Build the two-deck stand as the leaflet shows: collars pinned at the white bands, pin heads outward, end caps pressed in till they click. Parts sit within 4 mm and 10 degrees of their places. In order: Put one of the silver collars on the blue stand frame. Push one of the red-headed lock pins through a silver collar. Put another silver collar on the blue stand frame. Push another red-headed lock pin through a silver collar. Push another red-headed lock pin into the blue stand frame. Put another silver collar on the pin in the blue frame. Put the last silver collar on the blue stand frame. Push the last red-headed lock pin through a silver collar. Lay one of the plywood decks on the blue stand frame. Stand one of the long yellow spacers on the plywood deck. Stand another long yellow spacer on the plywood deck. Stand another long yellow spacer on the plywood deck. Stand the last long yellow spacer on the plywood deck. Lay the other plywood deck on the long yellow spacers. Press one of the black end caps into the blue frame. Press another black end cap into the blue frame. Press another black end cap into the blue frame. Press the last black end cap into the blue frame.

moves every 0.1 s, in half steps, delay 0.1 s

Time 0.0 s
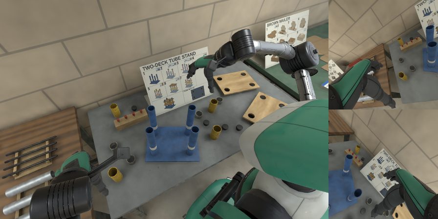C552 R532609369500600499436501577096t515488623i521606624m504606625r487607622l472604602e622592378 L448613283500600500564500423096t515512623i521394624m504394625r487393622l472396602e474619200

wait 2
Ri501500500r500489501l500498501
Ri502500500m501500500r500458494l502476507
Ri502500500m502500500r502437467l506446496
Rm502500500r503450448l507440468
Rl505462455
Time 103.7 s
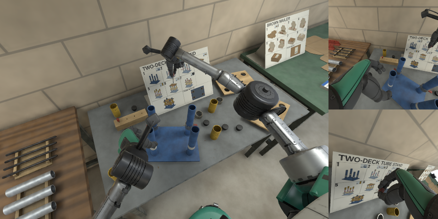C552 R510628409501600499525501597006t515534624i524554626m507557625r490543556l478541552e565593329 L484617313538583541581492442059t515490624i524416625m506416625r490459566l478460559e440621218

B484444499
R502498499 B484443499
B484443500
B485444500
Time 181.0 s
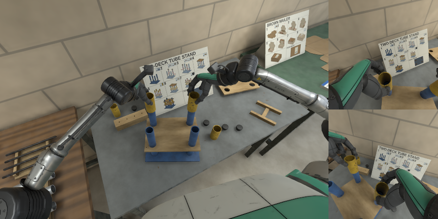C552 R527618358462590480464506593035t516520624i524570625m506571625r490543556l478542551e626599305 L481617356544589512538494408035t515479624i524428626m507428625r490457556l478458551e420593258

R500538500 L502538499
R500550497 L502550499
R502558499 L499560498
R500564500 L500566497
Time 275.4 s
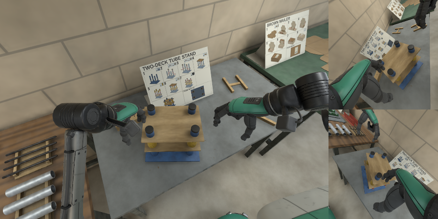C552 R548609315492599487424502566073t515503624i524591626m506590625r490540566l479539559e639608321 L474607314506600495464497407072t515497624i524410626m507409626r490460566l478461560e460606226

hold
hold
hold
hold
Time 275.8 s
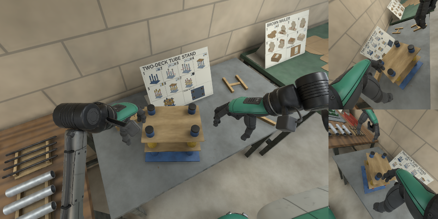C552 R548609315492599487424502566073t515503624i524591626m506590625r490540566l479539559e639608321 L474607314506600495464497407072t515497624i524410626m507409626r490460566l478461560e460606226

done
